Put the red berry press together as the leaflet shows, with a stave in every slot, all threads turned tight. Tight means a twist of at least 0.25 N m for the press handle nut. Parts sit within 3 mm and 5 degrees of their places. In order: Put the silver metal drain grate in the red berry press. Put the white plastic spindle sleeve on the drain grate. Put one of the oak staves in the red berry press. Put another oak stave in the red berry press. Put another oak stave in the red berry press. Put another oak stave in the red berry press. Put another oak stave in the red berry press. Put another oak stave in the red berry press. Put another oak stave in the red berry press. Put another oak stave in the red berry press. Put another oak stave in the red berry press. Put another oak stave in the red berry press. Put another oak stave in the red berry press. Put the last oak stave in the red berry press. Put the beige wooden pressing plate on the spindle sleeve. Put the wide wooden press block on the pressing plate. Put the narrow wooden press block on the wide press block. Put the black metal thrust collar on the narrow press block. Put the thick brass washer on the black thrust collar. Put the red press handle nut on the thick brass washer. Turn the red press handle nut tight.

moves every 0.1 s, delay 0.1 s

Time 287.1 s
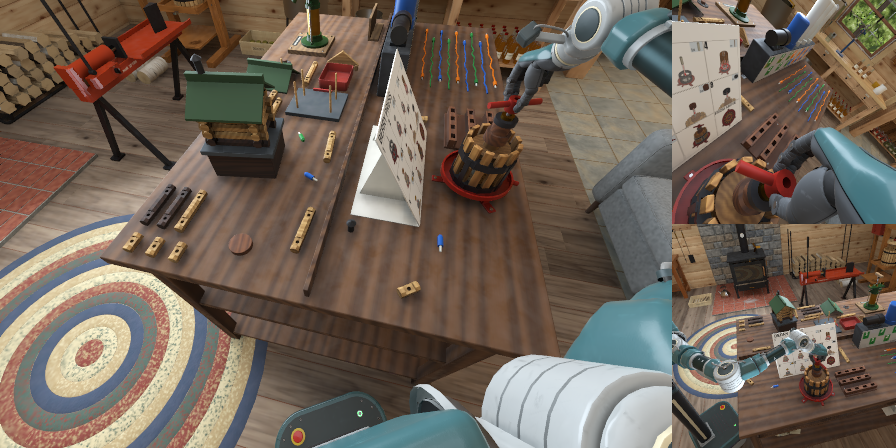C555 R601591397503600500513499599022t513528624i524564625m506567625r490543556l478541551e608548289

R499499498501541500500
R499499498501534500500
R499499498501520500500
hold
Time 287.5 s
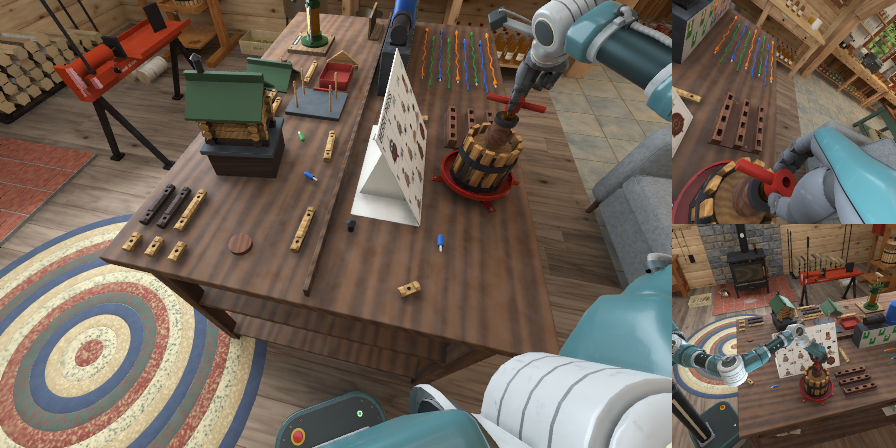C555 R601591397503600501562497579022t515529624i523564626m506567625r490543556l478541551e604545293

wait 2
R499500497t501511497i499495498m500493497
Rt499500500i500499500m500499500
Rt500499500i500501500m500501500
Rt500498500i500501500m500501500
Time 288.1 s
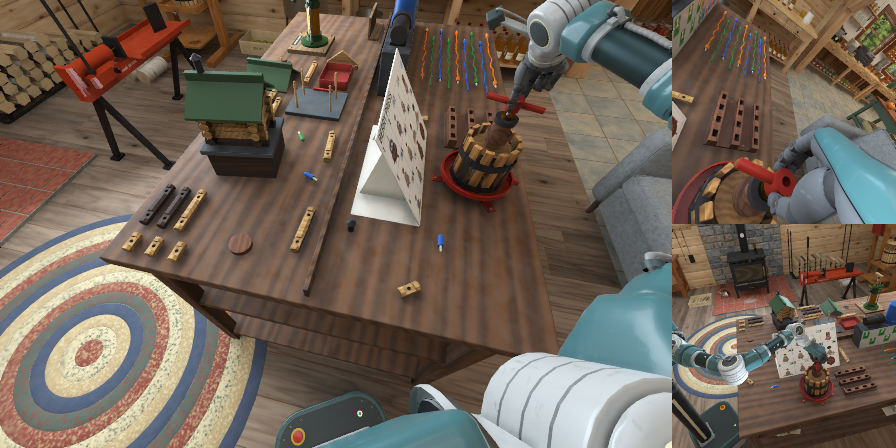C555 R601591397503600501564497577024t515528624i524566626m506568626r490543556l478541551e604545294

R500500498t500498500i500502500m500501500
Rt500497500i499502500m500502500
Rt500495500i499506499m500505499r500499504l500500502
Ri500505499m500503499l500499503
Ri500503500m500501500r500498507l501498506
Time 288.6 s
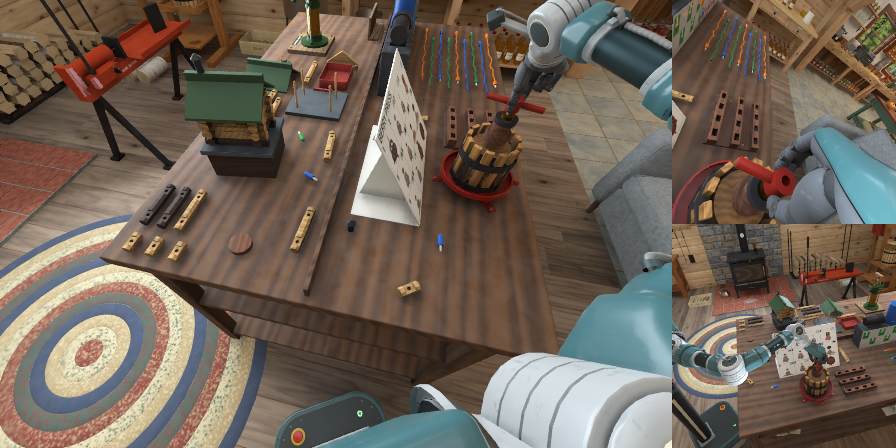C555 R601591397503600501564497577031t515524624i523570626m506571626r490543556l478541551e604545294

hold
R499494499r500501503l500500503
R499486498r500500502l500500502
R498481498r500500502
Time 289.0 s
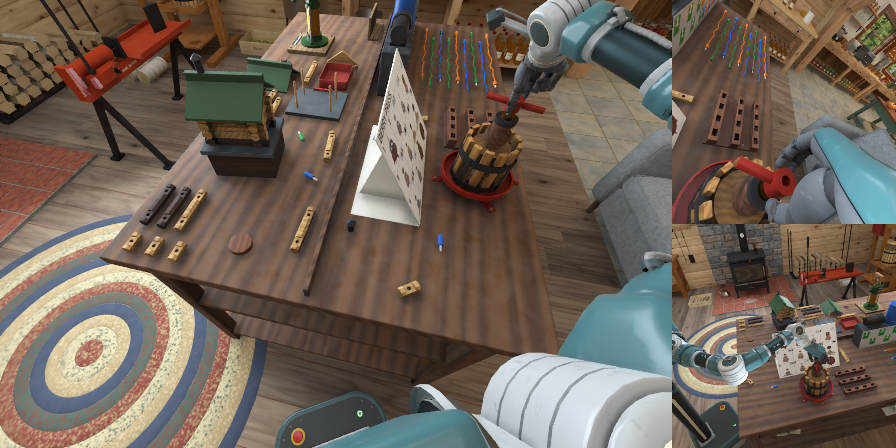C555 R601591397503600501564497577036t515522624i523573626m506572625r490541563l478539557e604545295

R499481498r500499503
R499486499r500499501l501500501
R499493499r500499501
hold
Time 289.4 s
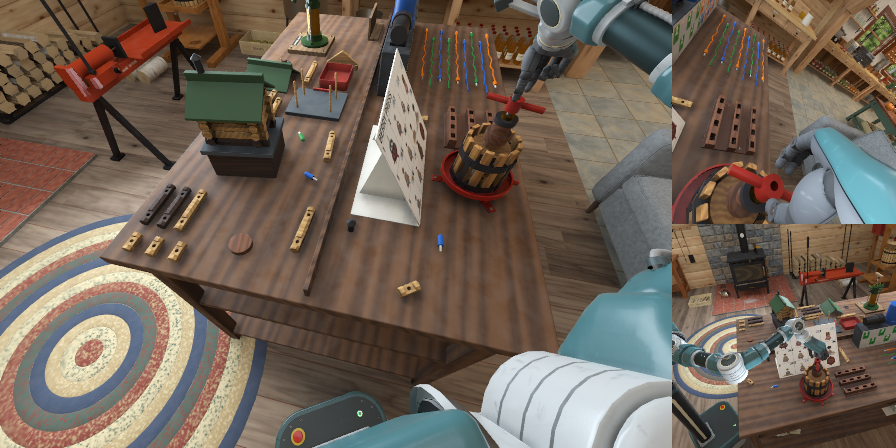C555 R601584397503600501563497577036t515521624i523573626m506572625r490541566l478539559e603543295

hold
Rt504502501i501504500m500501500
Rt529516498i502523499m500512502r500500505l500500501
Rt548536486i503545491m500532503r498510535l500499514
Rt547554468i502554480m499564488r494552553l493520540
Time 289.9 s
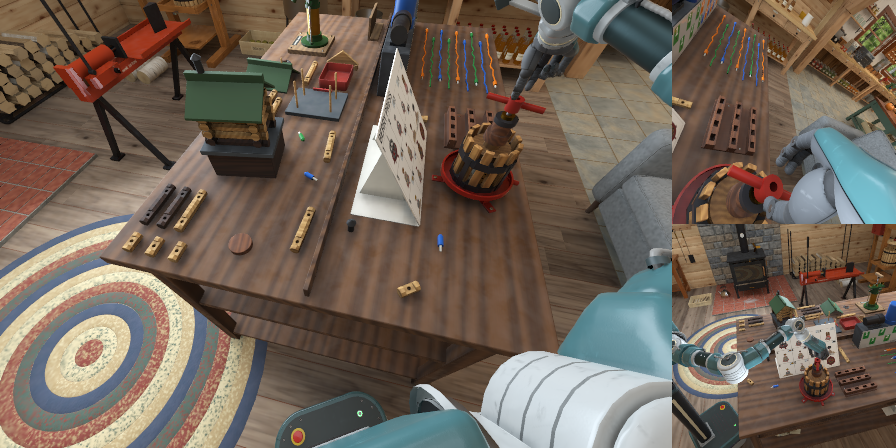C555 R601584397503600501563497577038t524525625i524580626m506575626r490540567l479539559e603543295

Rt520561457i501545475m498564477r493595530l481562538
Rt494550462m498544475r495588500l480581509
Rt486529478i500511490r499550482l485559488
Rt490510493i499500500m499504496r500513491l496523486
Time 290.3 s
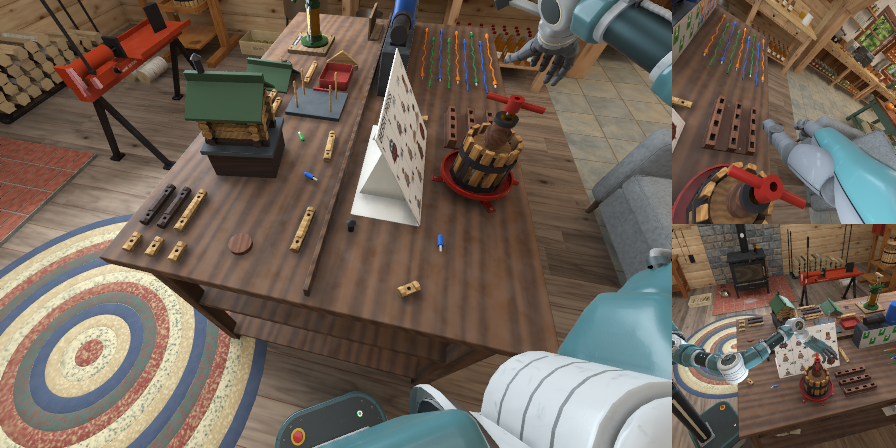C555 R601584397503600501563497577036t569592582i526639602m505647608r483625613l462595603e603543295

Rt497494506i494478518m499483512r500494504l499503497
Rt495479513i491446529m499429520r502457516l502484510
Rt485465513i492420522m501400487r505415497l512442510
Rt472457503i497431507m502418459r506416461l518424480
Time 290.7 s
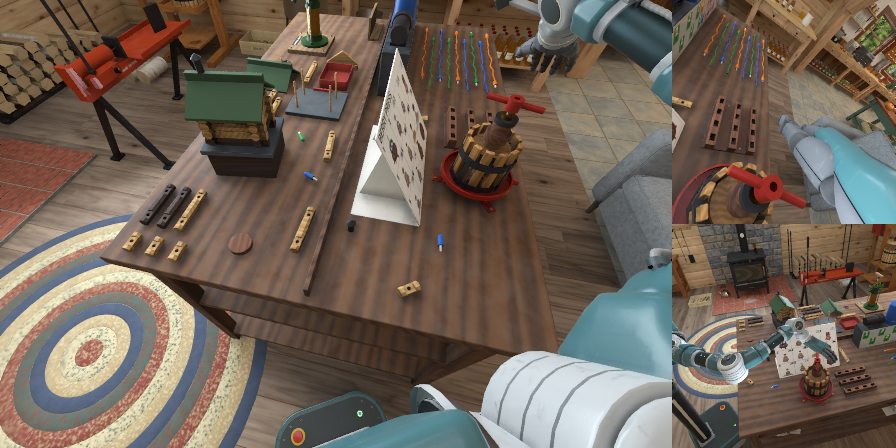C555 R601584397503600501563497577013t557595582i520619618m504625620r483624613l458614592e603543295

Rt470462493m502463457r505450451l515443461
Rt479475493r502486468l509479465
Rt490491495i500496499m501498493l503498487
Rt496498497m500500495r500500494l501500495
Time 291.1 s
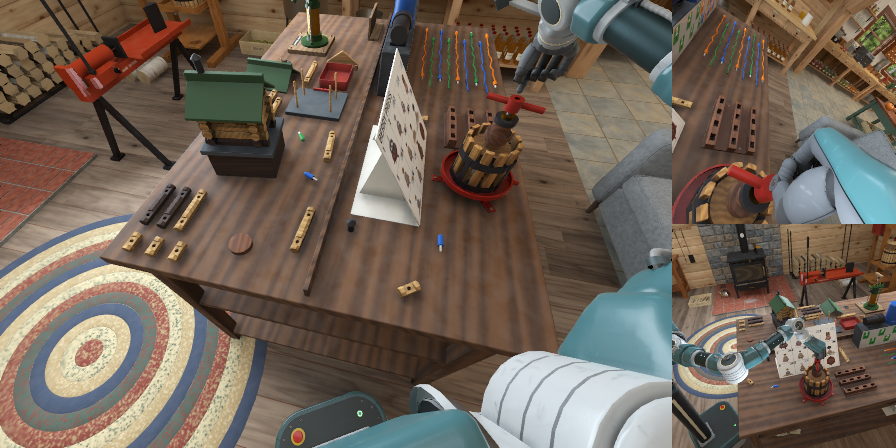C555 R601584397503600501563497577000t527547585i517550625m506544580r490540573l477538566e603543295

R505499502t498498499m500500496l500500496e497496503
R516500508499500501500t498498499
R524503511499500502500
R525511509499499502500t499500499r500500499
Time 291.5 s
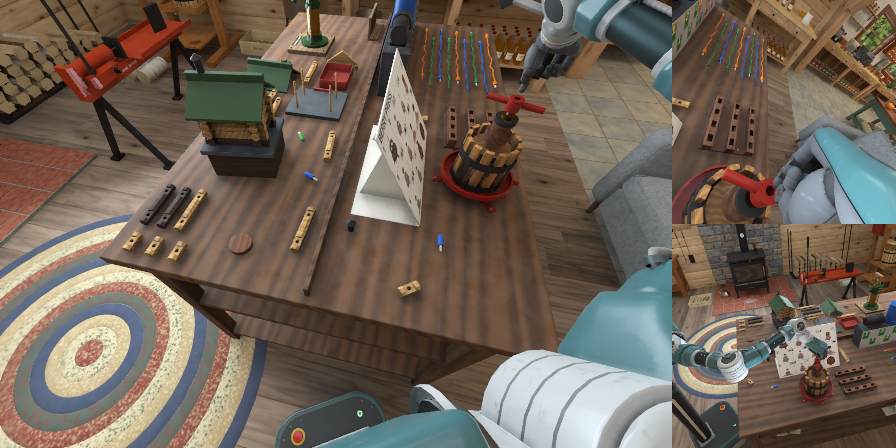C555 R604584399503600500564498577000t522544581i517548625m506543575r490540567l477538560e602542296

R520515502
R511518494
R506514487
R504507482
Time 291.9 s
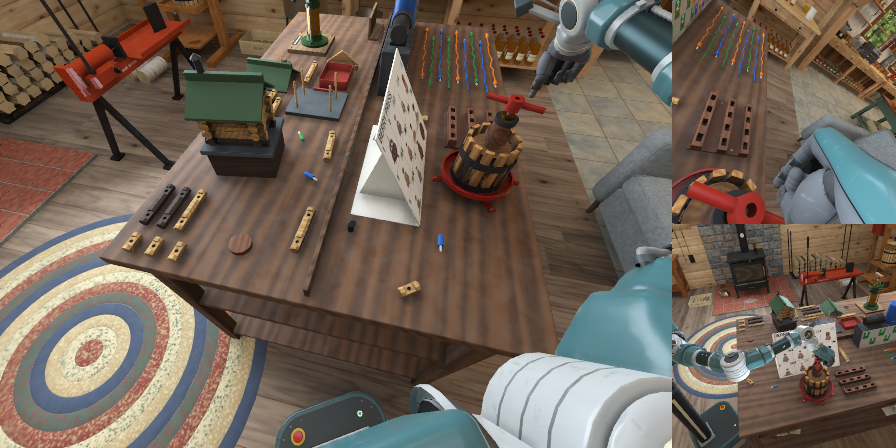C555 R612590400501600499563500578000t521544581i517548625m506543575r490540566l477538560e602544297

R500501477
R493500472
R482499470
R468500472
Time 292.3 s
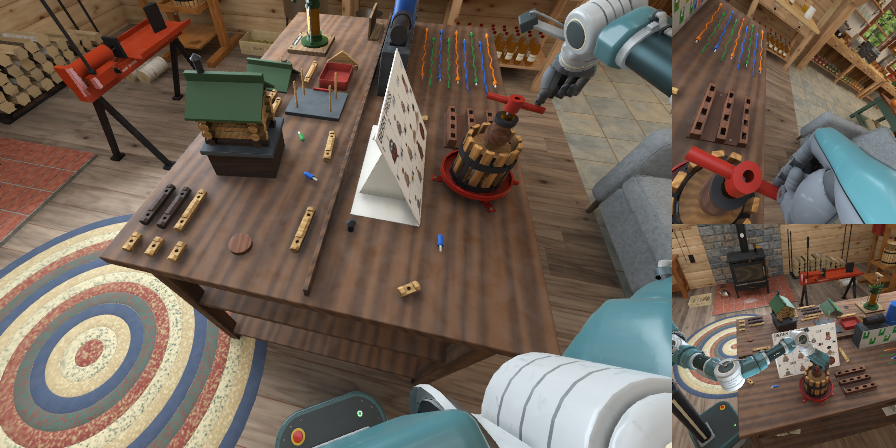C555 R612592392501600500563500578000t521544581i517549625m506543575r490540566l477538560e608547289

R458499484
R454499501i500497499e491492513
R459500520
R471499535
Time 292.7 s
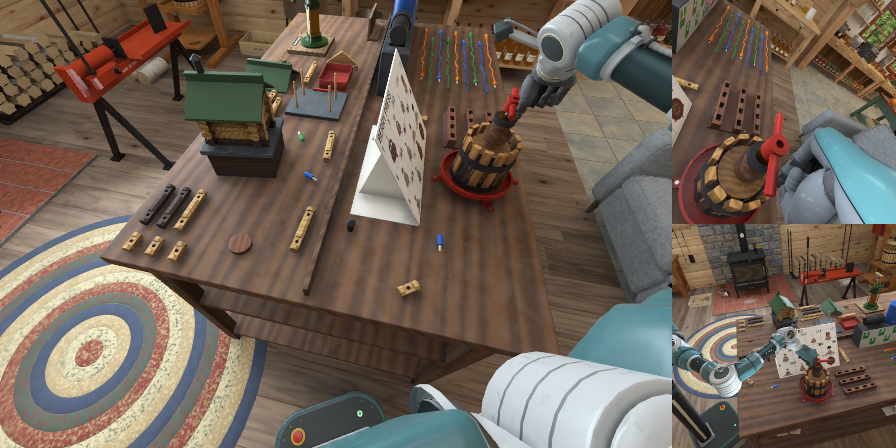C555 R597592386501600500563500578000t521544581i517549625m506543575r490540566l477538560e609547287

R489500542
R508500542
R526499533
R539499519
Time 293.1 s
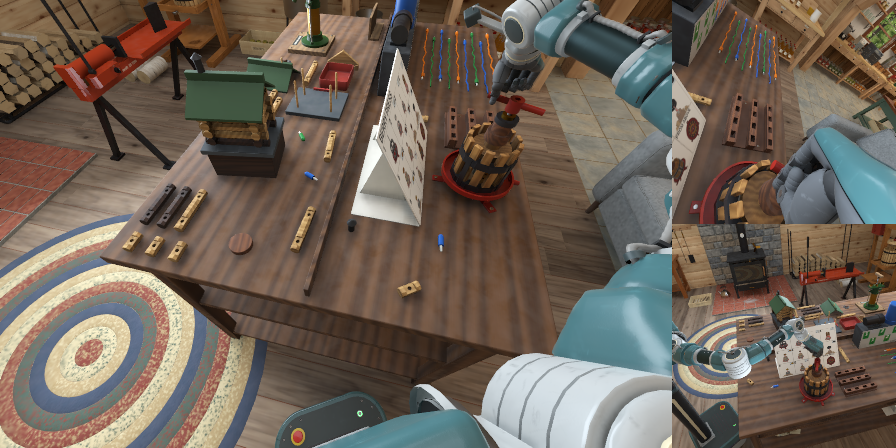C555 R592592402501600499563501578000t521544581i518546624m506543575r490540566l477538560e598543301

R544499501i500502501
R543499483e516503484
R532499468e527503470
R517499456i499502501e532505463
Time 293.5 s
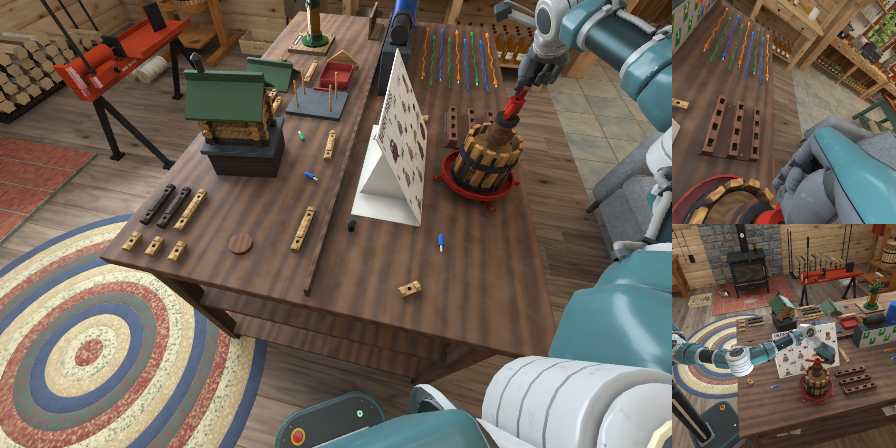C555 R609593405501600499563501578000t521544581i518547624m506543575r490540566l477538560e598545301

R496500454
R478499459
R463500472
R455500488i500499500
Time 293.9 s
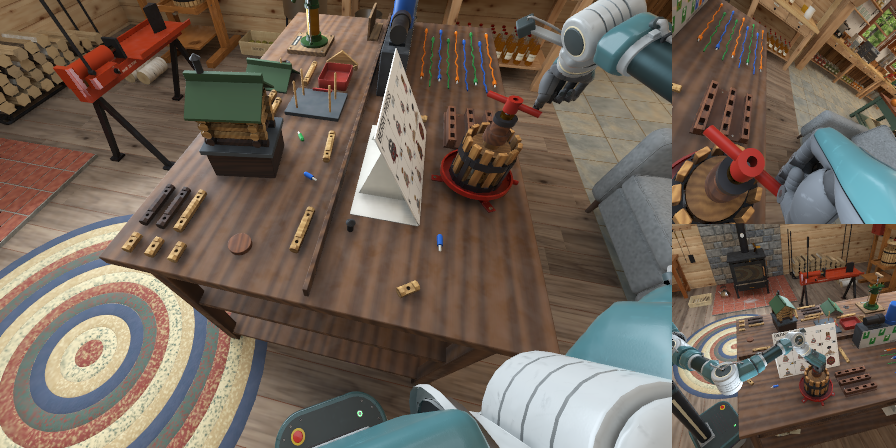C555 R609593388501600500563499578000t521544581i517550625m506543575r490540566l477538560e609548286

R455500507
R462500525i500498499
R476500537i500497499
R494499543e469491537
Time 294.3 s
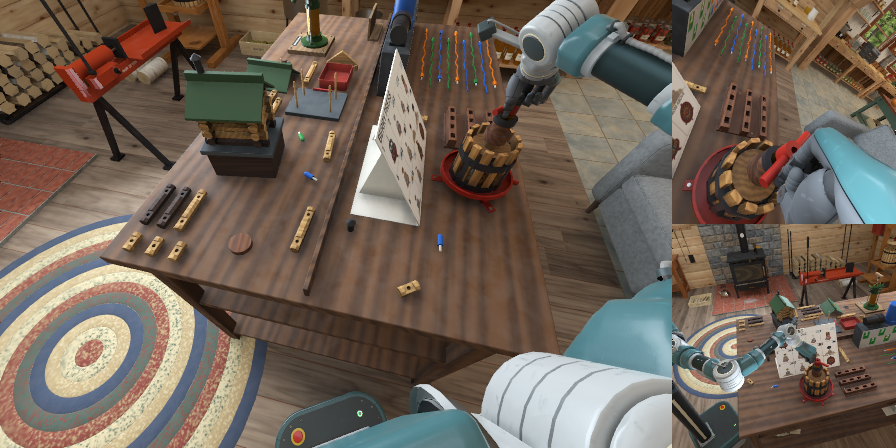C555 R592593390501600500563500578000t521544581i517548625m506543575r490540566l477538560e606546292

R514499539e473493528
R530498530
R541499514
R545499497i499503501
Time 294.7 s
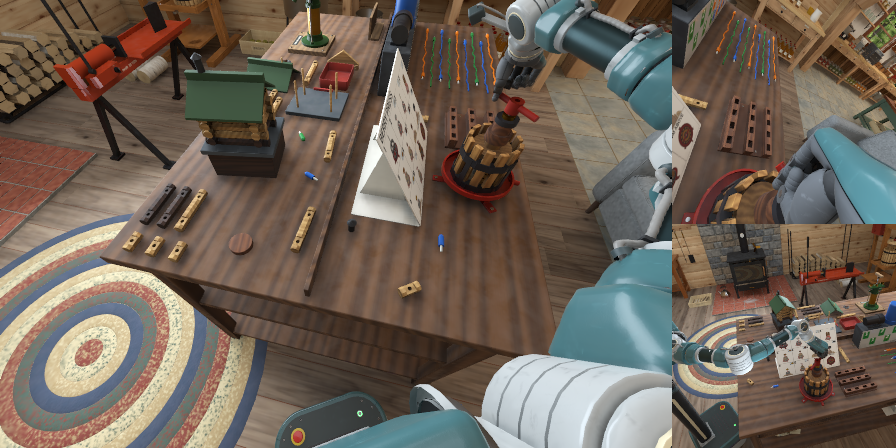C555 R596593406501600498563501578000t521544580i518546624m506543575r490540566l477538560e596543304

R540499479
R528499463
R510499455i500502501
R492500454
